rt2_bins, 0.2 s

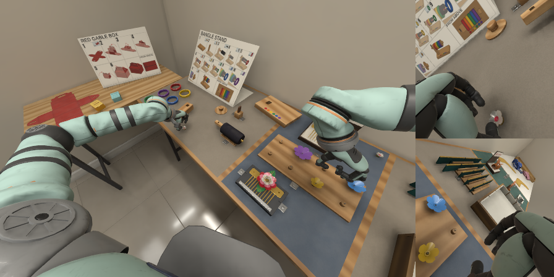R 409 -215 950, -2 -2 -100, -37 -93 3, 16, tips 14 19 90, 14 59 92, 5 37 62. L 559 321 824, 0 0 -100, -99 12 0, 16, tips 13 -19 90, 14 -59 91, 5 -37 62. Base. Camera 163 29 1315, 57 24 -79, 32 -94 -6

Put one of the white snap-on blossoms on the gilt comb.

0 130 112 135 130 127 177 203 128 128 128 128 128 128 128 128 128 128 128 126 128 128 128 204 128 128 128 128 128 128 128 128 128 128 128 128
